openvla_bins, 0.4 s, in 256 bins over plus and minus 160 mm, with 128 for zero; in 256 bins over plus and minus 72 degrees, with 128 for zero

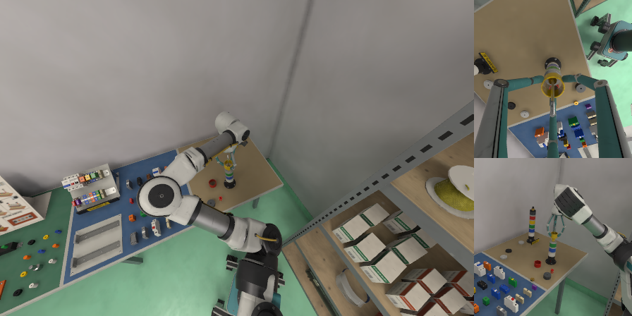R -46 34 874, -2 60 80, -48 70 -53, 45, tips 0 -29 199, 25 14 199, -25 15 199. Base. Head -74 53. Camera 947, 0 -60 -80

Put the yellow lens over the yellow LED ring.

129 138 142 128 128 128 44 128 128 128 128 128 128 128 128 128 128 128 128 128 128
